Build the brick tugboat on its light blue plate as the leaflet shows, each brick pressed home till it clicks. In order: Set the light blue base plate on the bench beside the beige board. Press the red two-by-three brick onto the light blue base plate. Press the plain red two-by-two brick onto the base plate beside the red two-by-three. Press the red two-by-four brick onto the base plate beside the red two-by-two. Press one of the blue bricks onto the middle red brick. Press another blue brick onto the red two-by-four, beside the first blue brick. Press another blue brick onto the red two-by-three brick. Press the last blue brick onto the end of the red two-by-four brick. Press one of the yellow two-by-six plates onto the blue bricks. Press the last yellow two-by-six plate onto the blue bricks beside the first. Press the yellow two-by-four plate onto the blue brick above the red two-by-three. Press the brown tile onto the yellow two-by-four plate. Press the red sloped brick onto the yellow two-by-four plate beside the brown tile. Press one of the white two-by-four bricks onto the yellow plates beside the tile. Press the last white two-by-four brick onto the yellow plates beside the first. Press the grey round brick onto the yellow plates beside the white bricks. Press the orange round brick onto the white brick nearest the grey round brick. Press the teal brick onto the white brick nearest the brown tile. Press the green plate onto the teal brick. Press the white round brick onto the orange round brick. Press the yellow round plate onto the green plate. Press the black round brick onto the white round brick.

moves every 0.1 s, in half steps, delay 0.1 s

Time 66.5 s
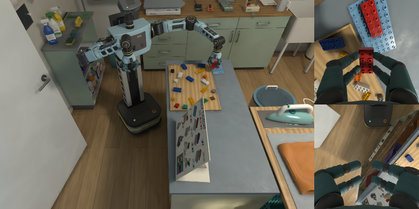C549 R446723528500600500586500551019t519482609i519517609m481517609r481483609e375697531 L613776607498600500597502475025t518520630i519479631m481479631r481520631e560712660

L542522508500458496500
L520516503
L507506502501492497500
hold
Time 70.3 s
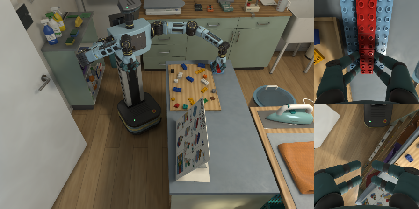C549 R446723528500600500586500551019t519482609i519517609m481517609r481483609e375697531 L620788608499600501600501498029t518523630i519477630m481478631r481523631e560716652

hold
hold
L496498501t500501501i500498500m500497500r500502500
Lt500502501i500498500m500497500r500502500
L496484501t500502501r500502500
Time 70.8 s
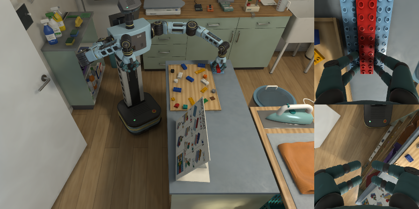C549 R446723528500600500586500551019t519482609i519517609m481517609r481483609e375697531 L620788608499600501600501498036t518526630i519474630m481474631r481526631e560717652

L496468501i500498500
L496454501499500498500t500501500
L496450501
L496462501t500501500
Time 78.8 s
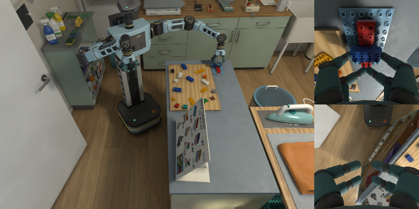C549 R445723528500600500586500551019t519482609i519517609m481517609r481483609e375697530 L621782616499594467600501499056t518535630i519462631m481494624r481506624e557717674

L498500501
L498500501500500500500
hold
hold
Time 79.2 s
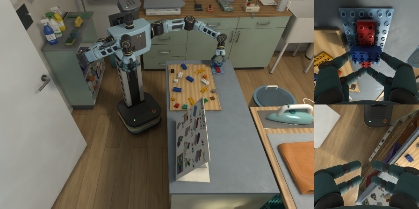C549 R446723528500600500586500551019t519482609i519517609m481517609r481483609e375697530 L621782616498595467600501499057t518535630i519462631m481494624r481506624e557717674

hold
L498498501
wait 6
Lm500509494r500490494
Lt500478495i500534491m500506496r500494496
Lt500494499i500510499m500501499r500499499
Lt500501500i500499500m500497500r500503500
Lt500503500i500497500m500495501r500505501
Lt500505500i500495500m500492501r500508501
Lt500514500i500486500m500470506r500530506
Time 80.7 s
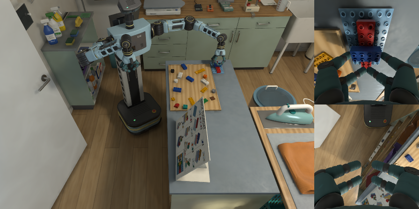C549 R446723528500600500586500551019t519482609i519517609m481517609r481483609e375697531 L621782616498594467600501499061t518537630i519459631m481492624r481508624e557717674

Li500488500m500469507r500531506
Lt500505501i500495500m500473505r500527505
Lt500497501i500504500m500484502r500516502
Li500507500
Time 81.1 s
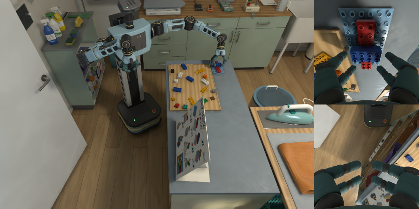C549 R446723528500600500586500551019t519482609i519517609m481517609r481483609e375697531 L621782616498594467600501499085t518549631i519449631m481464631r481536631e557717674

L496492501r500504500
L496478501499500498500
L489458498499502498500
L466444483499510498500
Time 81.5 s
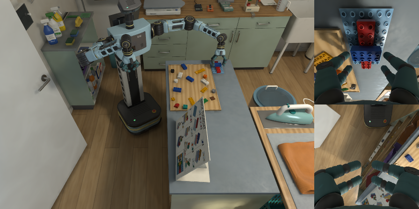C549 R446723528500600500586500551019t519482609i519517609m481517609r481483609e375697531 L621781616499594467600501499074t518545631i519455631m481456631r481544631e557716675

L434440463499522498500
L400458440500534500500
L374478424500542500500
L355496414498548501500
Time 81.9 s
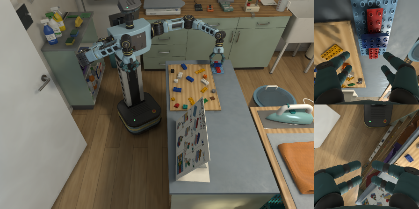C549 R446723528500600500586500551019t519482609i519517609m481517609r481483609e375697531 L613773611497594467599500490073t518545631i519455631m481456631r481544631e556716679

L348504411498552501500
L345506410499552503500
L345506410499552503500
L345508410499554503500
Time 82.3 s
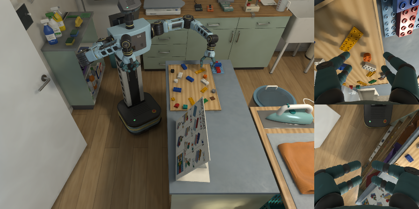C549 R446723528500600500586500551019t519482609i519517609m481517609r481483609e375697530 L587773596488594469592499461073t518545631i519455631m481456631r481544631e556716679

L348510413499552503500e515488445
L359512419497548503500e516486440
L377516432499542503500e515486439
L410522451499530503500
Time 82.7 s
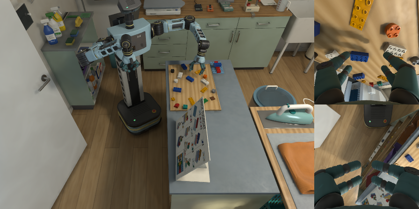C549 R446723528500600500586500551019t519482609i519517609m481517609r481483609e375697530 L566774583480594473579499439073t518545631i519455631m481456631r481544631e558715672

L442526471499520503500
L469520486
L485512495
hold
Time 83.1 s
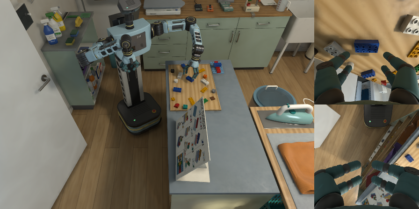C549 R446723528500600500586500551019t519482609i519517609m481517609r481483609e375697531 L554778577476594476570500429073t518545631i519455631m481456631r481544631e559714666

hold
hold
L496502501
L498514501
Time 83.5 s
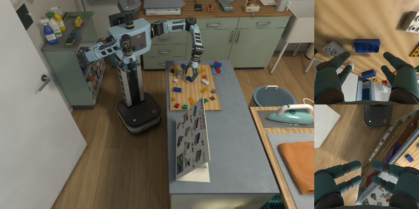C549 R446723528500600500586500551019t519482609i519517609m481517609r481483609e375697531 L554779577475594476570500428073t518545631i519455631m481456631r481544631e559714666

L498530501502500499500
L500538500
L500538500
L498526501
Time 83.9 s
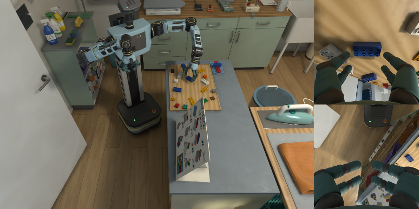C549 R446723528500600500586500551019t519482609i519517609m481517609r481483609e375697531 L554784577475594477570501428073t518545631i519455631m481456631r481544631e559715664

hold
hold
hold
L499500503
hold
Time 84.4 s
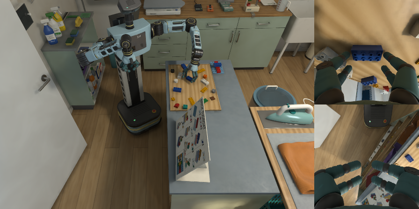C549 R446723528500600500586500551019t519482609i519517609m481517609r481483609e375697531 L554786577476594477570500428073t518545631i519455631m481456631r481544631e559716664

Lt500495500i500506500m500506500r500494500
Lt500489500i500512500m500512500r500488500
L498498501t500489500i500512500m500512500
Lt500489500i500512500m500512500r500488500
Lt500500499i500501500m500504500r500496500
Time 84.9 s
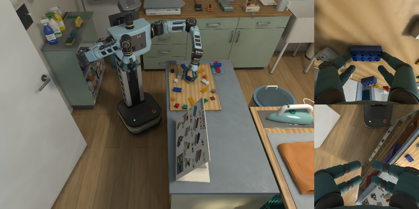C549 R446723528500600500586500551019t519482609i519517609m481517609r481483609e375697531 L554786577476594477570500428060t518537632i519461631m481467631r481533631e559716664

Lt500491498i500517497m500513497r500487497
Lt500481496i500533492m500526492r500474492
Lt500472493i500542486m500535486r500465486
L498496501m500526488r500474488
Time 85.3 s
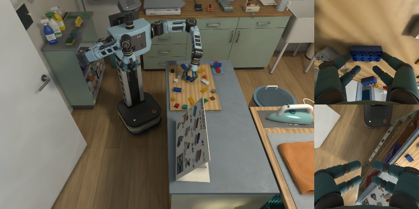C549 R446723528500600500586500551019t519482609i519517609m481517609r481483609e375697531 L554786577476594477570500428057t518536631i519463631m481490626r481511626e559716664

L498480501t501468491i500545483m500517491r500483491
L501462504499498498500m500511495r500489495
L518438512497492499500
L543426522497484499500
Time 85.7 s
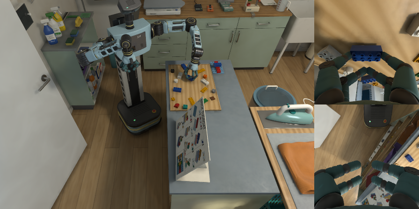C549 R446723528500600500586500551019t519482609i519517609m481517609r481483609e375697531 L554783577476594476570500429057t519536631i519463631m481495624r481506624e559715664

L580436540500472500500
L614454557500460500500
L638474569501452502500
L649482573500448500500
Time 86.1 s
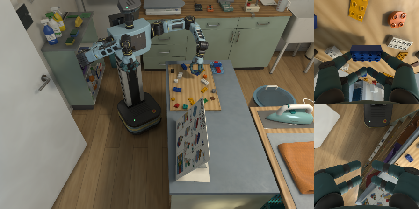C549 R446723528500600500586500551019t519482609i519517609m481517609r481483609e375697531 L571773584481594471583499444057t519536631i519463631m481495624r481506624e558715673

L652486576500446500500
L652488576500446500500
L652488576502446499500
L649490575501446497500
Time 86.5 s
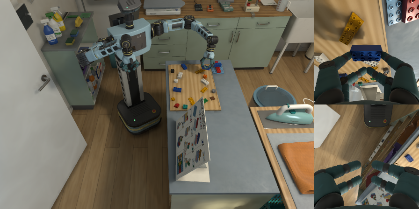C549 R446723528500600500586500551019t519482609i519517609m481517609r481483609e375697531 L596771596489594467596501470057t519536631i519463631m481495624r481506624e557716676

L639494571501450497500e506492476
L621500563501456497500e509492467
L589510547501468497500e507492469
L559516531500478496500
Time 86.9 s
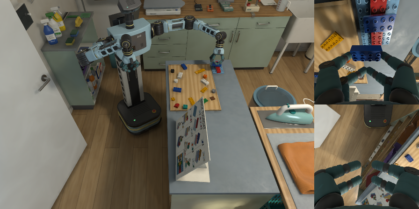C549 R446723528500600500586500551019t519482609i519517609m481517609r481483609e375697530 L616771605497594465600501494057t519536631i519463631m481495624r481506624e558715672

L530514516i501545483
L514508508i501545483
Li502545483
Li502545483
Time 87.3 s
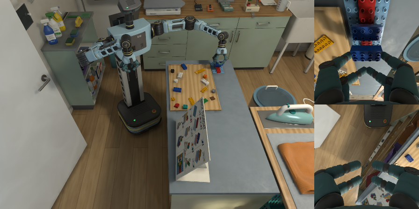C549 R446723528500600500586500551019t519482609i519517609m481517609r481483609e375697531 L621773607500594465600500500057t519536631i519463631m481495624r481506624e558715671

Lt499469492i502545483
Li502545483
L496500500i502545483
L496512500501502502500i502545483
L496528500499504503500i502545483
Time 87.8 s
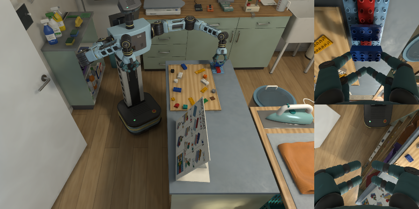C549 R446723528500600500586500551019t519482609i519517609m481517609r481483609e375697531 L621773607500594465600500500057t518535631i519463631m481495624r481506624e558715671

L497538499i502545483
L497540499499502503500i502545483
L497528503i502545483
L496514506i502545483
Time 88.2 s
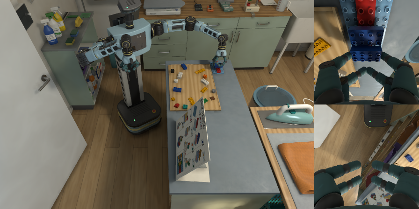C549 R446723528500600500586500551019t519482609i519517609m481517609r481483609e375697531 L621779607498594465600501498057t518535631i519463631m481495624r481506624e559716669

L496508506i502545483
L495506504i502545483
L496510501i502545483
L498514501i502545483
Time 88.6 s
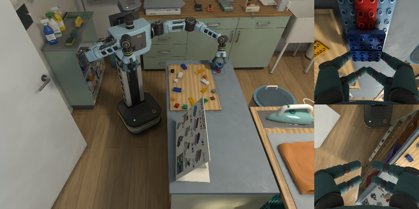C549 R446723528500600500586500551019t519482609i519517609m481517609r481483609e375697531 L620781608498594465600502498057t518535631i519463631m481495624r481506624e559716669

L498518501i502545483
L498522501i502545483
L498522501i502545483
Lt500470492i502545483
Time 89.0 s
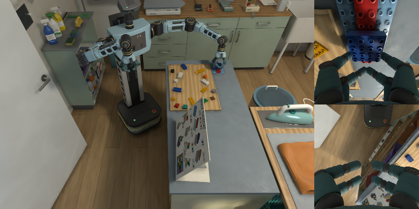C549 R445723528500600500586500551019t519482609i519517609m481517609r481483609e375697530 L620782608498594465600501498057t518535631i519463631m481495624r481506624e559717668

L498512501
L498506501
L498504501
L498500501
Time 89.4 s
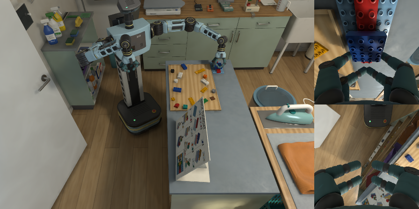C549 R445723528500600500586500551019t519482609i519517609m481517609r481483609e375697530 L620782608498594465600501498056t518536631i519463631m481495624r481506624e559717668

hold
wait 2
L498498501500500500500
hold
hold
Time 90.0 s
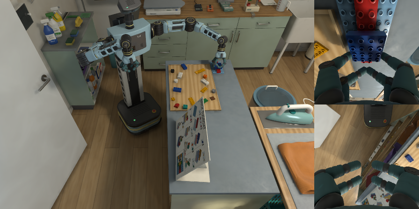C549 R446723528500600500586500551019t519482609i519517609m481517609r481483609e375697531 L620782608498594465600502498057t518536631i519463631m481495624r481506624e559717669

hold
Lt501473494i500540488m500510495r500490495
Lt500489498i500517497m500504498r500496498
Lt500501500i500499500m500499500r500501500
Lt500503500i500497500m500497500r500503500
Lt500505500i500496500m500495500r500505500
Lt500513500i500488500m500474505r500526505
Li500488500m500469506r500530506
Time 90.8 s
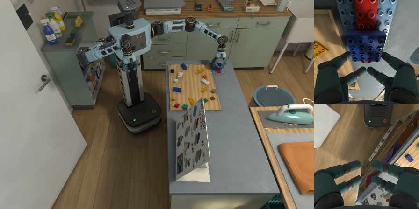C549 R446723528500600500586500551019t519482609i519517609m481517609r481483609e375697531 L621782608498594465600502498068t518542631i519457631m481488626r481513626e559717669

Lt500504500i500494500m500471505r500528505
Lt500496500i500503500m500482502r500518502
Li500506500m500490501
Lr500505500
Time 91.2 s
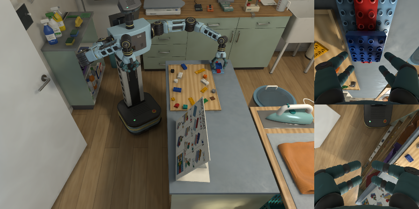C549 R446723528500600500586500551019t519482609i519517609m481517609r481483609e375697531 L621782608498594465600502498075t518545631i519453631m481459631r481541631e559717669

L496484501499500498500i500503500
L496464501499500496500
L496452501r500501500
L496448500
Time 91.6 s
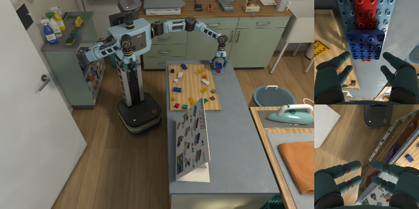C549 R446723528500600500586500551019t519482609i519517609m481517609r481483609e375697531 L621779608499594465600501498072t518544631i519456631m481457631r481543631e558716670

L496462501
L496476501
hold
hold
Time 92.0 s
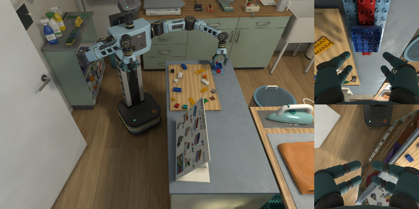C549 R446723528500600500586500551019t519482609i519517609m481517609r481483609e375697531 L620774608499594465600500498072t518544631i519456631m481457631r481543631e558715671

hold
L484490491502508499500t500496500i500503500m500503500r500496500
L469484482504516499500t500487500i500512500m500511500r500488500
L442484462507532497500m500511500r500488500
L416490444510546498500t500489500i500512500m500511500r500489500
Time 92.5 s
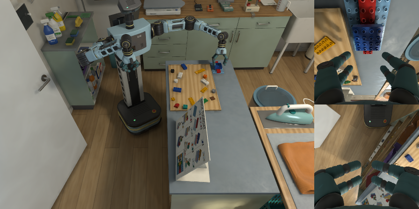C549 R446723528500600500586500551019t519482609i519517609m481517609r481483609e375697531 L619773607498594466600500495065t518539631i519459631m481460631r481540631e558715671

L388498426512562498500t500495500i500505500m500505500r500495500
L371504415514572497500i500505500m500505500r500496500
L359506409515578494500t500494499i500509498m500510498r500491498
L356508406514580492500t501500500i500501500m500502500r500499500e509488445
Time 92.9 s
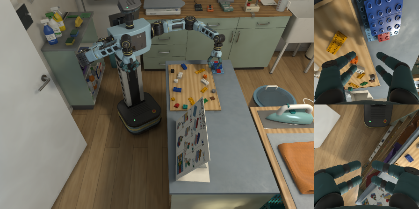C549 R446723528500600500586500551019t519482609i519517609m481517609r481483609e375697531 L603772596491596473594499466044t518529631i519469631m481469632r481530631e558714670

L354508406514580492500i500501500e508484437
L354508406512582491500t500502501r500503501e508482420
L352508407511582489500m500498500
L352508405508582488500
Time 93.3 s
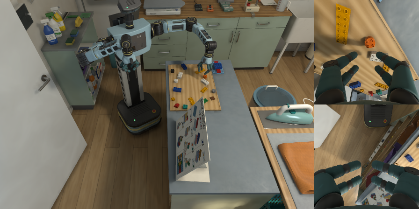C549 R446723528500600500586500551019t519482609i519517609m481517609r481483609e375697531 L577774580487598488565499424041t519529631i519472631m481472631r481528631e560711657

L352508407508580488500
L352508407506580487500
L352508407505580485500
L355510408503578486500e466486380
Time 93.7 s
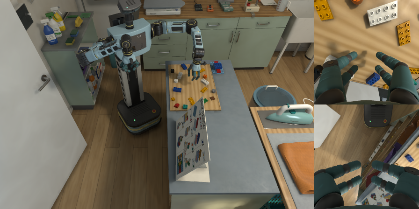C549 R446723528500600500586500551019t519482609i519517609m481517609r481483609e375697531 L557775567490599497531500405040t518528631i519472631m481471631r481529631e559710644

L365512417499572487500
L382516428498564488500
L413522448497548493500
L445526468498530494500
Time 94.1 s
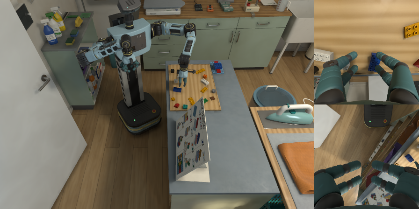C549 R446723528500600500586500551019t519482609i519517609m481517609r481483609e375697531 L533778552499600501486501401040t518528631i519472631m481471631r481529631e552709623

L471520486
L487512494497506499500
hold
hold
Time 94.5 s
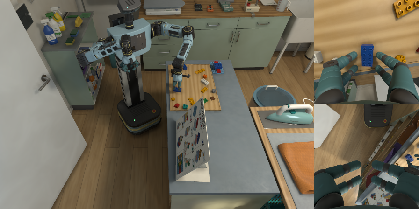C549 R446723528500600500586500551019t519482609i519517609m481517609r481483609e375697531 L528781548501600500477500403040t518528631i519472631m481471631r481529631e550710620

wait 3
L501498504
hold
L501498504
hold
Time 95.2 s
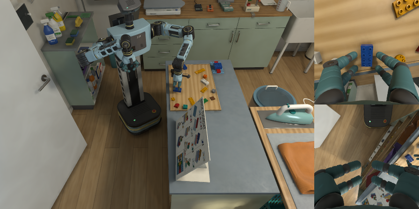C549 R446723528500600500586500551019t519482609i519517609m481517609r481483609e375697531 L528781548501600500477500403040t518528631i519472631m481471631r481529631e550710620

L501500502
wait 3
L499512503
L498526501501502502500
L498534501
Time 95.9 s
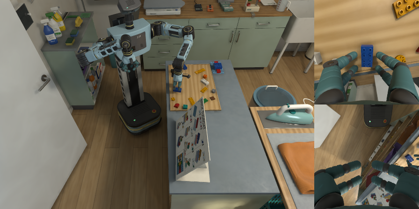C549 R446723528500600500586500551019t519482609i519517609m481517609r481483609e375697531 L528782548500600500477500403040t518528631i519472631m481471631r481529631e550710620

L498534501
L499524503500500500500
hold
hold
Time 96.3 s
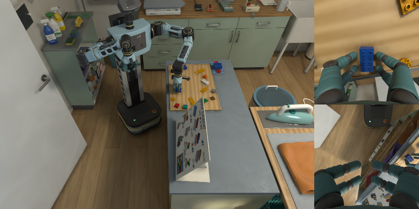C549 R446723528500600500586500551019t519482609i519517609m481517609r481483609e375697531 L528787548500600500476500403040t518528631i519472631m481471631r481529631e550712619

hold
hold
Lt500488500i500512500m500512500r500488500
Lt500493498i500509498m500510498r500490498
Lt500496500i500504500m500504500r500496500
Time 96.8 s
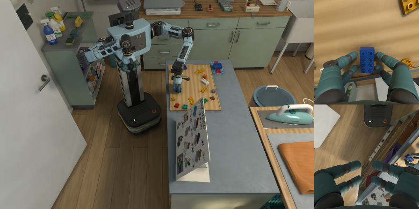C549 R446723528500600500586500551019t519482609i519517609m481517609r481483609e375697531 L528787548500600500476500403031t518523632i519476631m481476631r481524631e550713619

Lt500496499i500505499m500504499r500496499
Lt500486496i500519494m500519494r500481494
Lt500477490i500533485m500532485r500468485
Lt500474488i500538480m500537480r500463480
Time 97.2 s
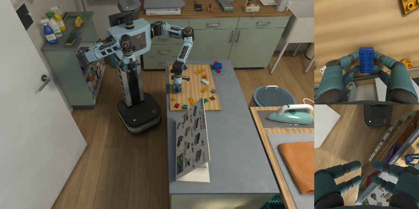C549 R446723528500600500586500551019t519482609i519517609m481517609r481483609e375697531 L528787548500600500476500403026t518521631i519478631m481479631r481521631e550713619

hold
L501488504t500476489i500538479r500465481
L505470507500496500500
L522456524500486500500
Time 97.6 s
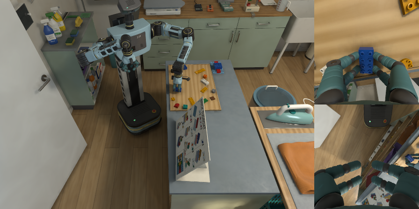C549 R446723528500600500586500551019t519482609i519517609m481517609r481483609e375697531 L528786548500600500476500403025t518519630i519478631m481479631r481520630e550712620

L549452550500472500500
L581458576500454500500
L605468599500442500500
L619478615500432500500e535490624
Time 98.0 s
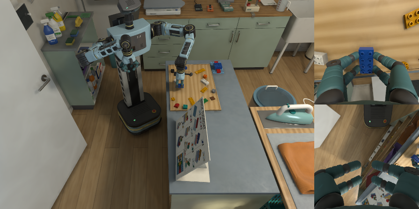C549 R445723528500600500586500551019t519482609i519517609m481517609r481483609e375697531 L535780554500600500489500401025t518519630i519478631m481479631r481520630e554710627

L624484621500428500500
L626486625502426499500
L626486625502426499500
L628486624502426499500
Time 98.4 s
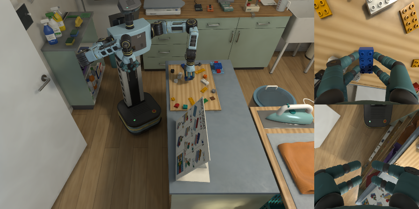C549 R446723528500600500586500551019t519482609i519517609m481517609r481483609e375697531 L557777575500600499532499405025t518519630i519478631m481479631r481520630e560710654

L628488624502426499500
L628486624502426499500
L628486624502426499500
L628486624502426499500
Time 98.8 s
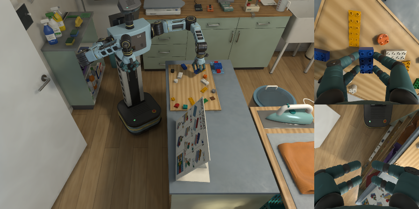C549 R446723528500600500586500551019t519482609i519517609m481517609r481483609e375697531 L578774594500600499567499426025t518519630i519478631m481479631r481520630e558713670

L628486626502426499500
L628486626502426499500
L628486626502426499500
L622490620502428499500
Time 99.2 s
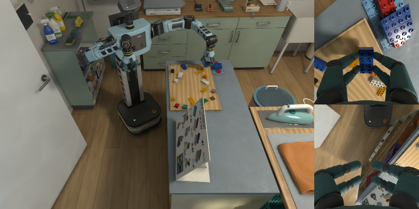C549 R446723528500600500586500551019t519482609i519517609m481517609r481483609e375697531 L599772613499600499591500459025t518519630i519478631m481479631r481520630e556715677

L612492611502434499500
L589502590504446499500
L562512566503462497500
L537516539503476497500
